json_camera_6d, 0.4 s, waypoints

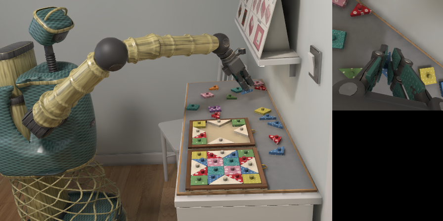R 352 -117 1655, 58 68 44, 30 33 -90, 12. Base. Camera 629, -9 -92 -37
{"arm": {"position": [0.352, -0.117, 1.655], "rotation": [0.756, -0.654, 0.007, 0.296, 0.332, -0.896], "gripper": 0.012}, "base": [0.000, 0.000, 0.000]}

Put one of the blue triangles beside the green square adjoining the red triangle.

{"arm": {"position": [0.280, -0.060, 1.532], "rotation": [0.742, -0.668, 0.048, 0.345, 0.320, -0.882], "gripper": 0.000}, "base": [0.000, 0.000, 0.000]}
